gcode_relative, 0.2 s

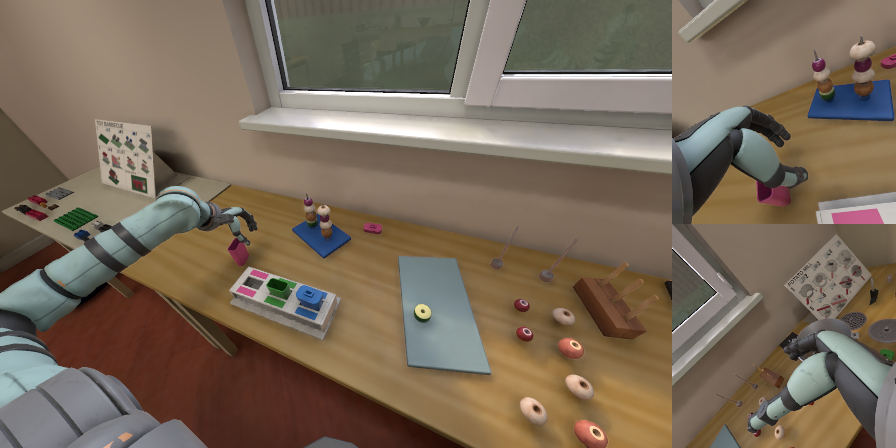R 339 -405 344, 64 72 -29, 64 -70 -31, 81, tips 13 -10 103, 18 89 104, 3 90 105. L 433 502 129, 12 -24 -96, -89 -46 0, 40, tips 13 -13 105, 18 -66 105, 4 -66 105. Base. Head 29 33. Camera 159 44 562, 62 41 -67, 48 -87 -8

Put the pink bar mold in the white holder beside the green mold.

T2 G91 G1 X-5.2 Y5.2 Z-0.3 A-3.0 B-2.0 C7.6 S41.1
